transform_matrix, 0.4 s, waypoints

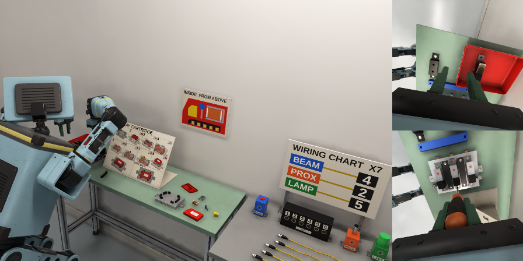R 478 -8 183, 1 0 -100, 100 4 1, 29. L 464 269 131, 0 0 -100, 100 0 0, 40. Base. Camera -694 -1318 979, 81 44 -40, 50 -86 6
right matrix: -0.039 0.999 0.009 0.478 0.999 0.039 -0.005 -0.008 -0.005 0.009 -1.000 0.183; gripper: 0.029
left matrix: -0.004 1.000 0.004 0.464 1.000 0.004 0.000 0.269 0.000 0.004 -1.000 0.131; gripper: 0.040
base: 0.000 0.000 0.000

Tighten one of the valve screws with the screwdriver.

right matrix: -0.459 0.889 0.008 0.479 0.889 0.459 -0.001 -0.008 -0.005 0.007 -1.000 0.191; gripper: 0.000
left matrix: -0.004 1.000 0.001 0.464 1.000 0.004 0.001 0.269 0.001 0.001 -1.000 0.132
base: 0.000 0.000 0.001
